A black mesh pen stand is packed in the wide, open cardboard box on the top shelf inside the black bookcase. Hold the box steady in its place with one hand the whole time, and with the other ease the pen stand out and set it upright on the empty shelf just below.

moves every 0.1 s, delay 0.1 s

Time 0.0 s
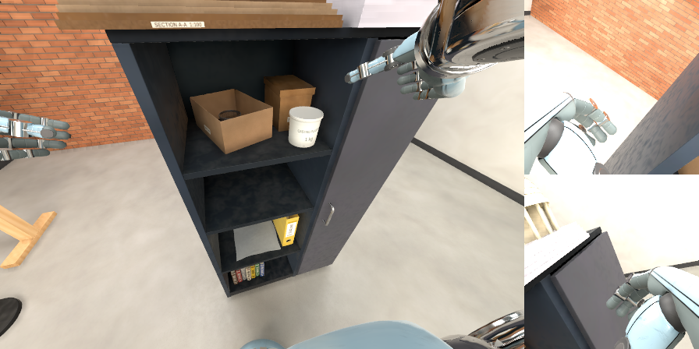C541 R550518335460551576590506543108t516523626i525655627m507655627r489656622l472656603e604498270 L415533313573545551567468433108t516477626i525345627m507345627r489344622l472344603e374551218

hold
R500502500 L500502500
R500509500e500509501 L500509500e500507498
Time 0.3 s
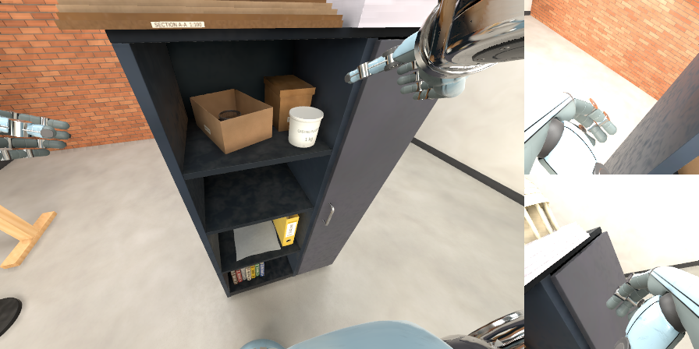C541 R550518335460551576590506543108t516523626i525655627m507655627r489656622l472656603e604498270 L415533313573545551567468433108t516477626i525345627m507345627r489344622l472344603e374551218

R500517500e500519501 L500517500e500514496
R500523500e501524501 L500523500e500519496
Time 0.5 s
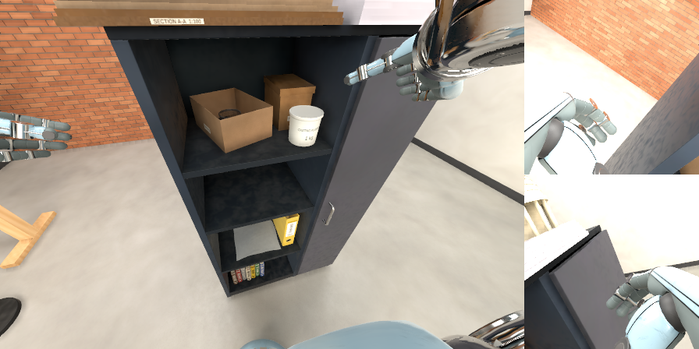C541 R550519335460551576590506543108t516523626i525655627m507655627r489656622l472656603e604497270 L415534313573545551567468433108t516477626i525345627m507345627r489344622l472344603e374550217

R500526500e501524502 L500526500e500523496
R500524500e501523502 L500524499e500522498
